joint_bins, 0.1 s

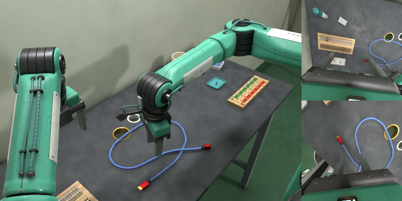R joints 85 5 -92 93 -95 87 -158, 506 103 114, 0 0 -100, 91 -41 0, 46. L joints 71 47 -52 95 78 -115 42, 615 321 239, 0 0 -100, 0 -100 0, 110. Torso joints 600. Camera 138 525 741, 52 -58 -63, -74 -67 0

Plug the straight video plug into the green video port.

125 119 125 121 125 125 120 107 128 128 128 128 128 128 128 255 128
